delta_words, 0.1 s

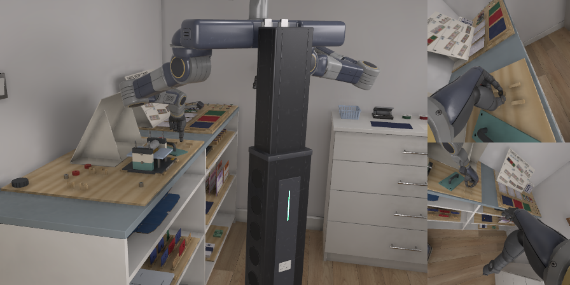R 240 291 1873, 0 100 -1, -74 1 67, 96, tips 15 -25 115, 21 119 116, 4 119 117, -13 120 113, -28 116 93. L -142 524 1927, 0 100 0, 4 0 -100, 3, tips 15 -34 124, 16 -59 125, 6 -44 68, -10 -40 61, -21 -40 55. Base. Camera 569, 0 27 96, 100 -1 0

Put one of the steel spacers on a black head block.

R near 1 tipaway 0t500499500i500500500m500500500r500500500l500500500 L left 12 up 30 near 45 tipaway 0 close 3t501490497i501510497m500500497r500500498l500500499 B500500500
